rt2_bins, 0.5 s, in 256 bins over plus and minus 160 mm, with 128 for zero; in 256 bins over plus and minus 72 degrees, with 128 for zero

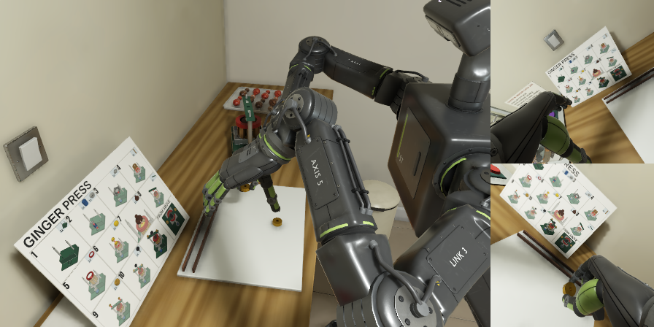R 480 -103 132, 0 1 -100, 100 3 0, 11, tips 15 28 124, 15 65 125, 6 45 63, -10 42 56, -22 42 51. L 449 197 307, 0 0 -100, -100 0 0, 96, tips 15 12 123, 21 -106 124, 4 -106 125, -13 -107 122, -28 -104 102. Base. Camera 385 726 736, 9 -84 -54, -99 -11 -1

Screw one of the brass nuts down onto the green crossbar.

0 138 30 165 128 128 135 255 128 128 128 128 128 128 128 128 128 128 128 128 128 128 128 128 127 128 128 128 128 0 128 128 128 128 128 128 128 128 128 128 128 128 128 128 128 128 128 128
